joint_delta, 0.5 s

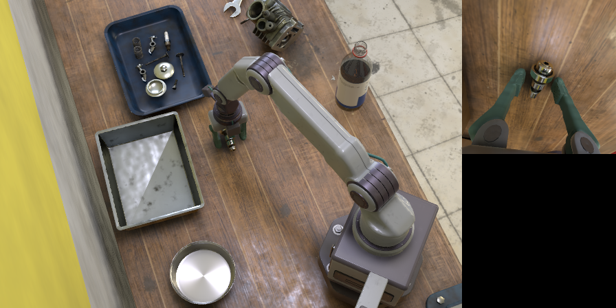R joints 20 67 88 0 25 25, 431 -154 18, -1 0 -100, -70 -71 1, 49. Camera 1 622 1679, 22 -39 -89, -90 -43 -3

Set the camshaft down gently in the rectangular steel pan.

R500499500500501504451
